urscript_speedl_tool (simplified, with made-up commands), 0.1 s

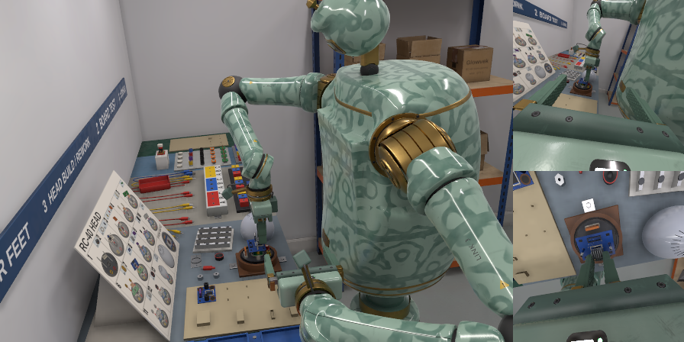R -29 635 1098, -1 100 1, -13 -1 99, 17. L 47 510 790, -13 1 99, 99 0 13, 110. Base. Camera 718, -3 37 93, 100 7 0

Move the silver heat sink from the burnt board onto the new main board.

right: speedl(in_tool([0.002, 0.000, 0.014, 0.00, 0.00, 0.00]), a=5)
right: rq_move(228)
left: speedl(in_tool([0.000, 0.000, 0.000, 0.00, 0.00, 0.00]), a=5)
left: rq_move(0)
set_base([0.000, 0.000, 0.00])
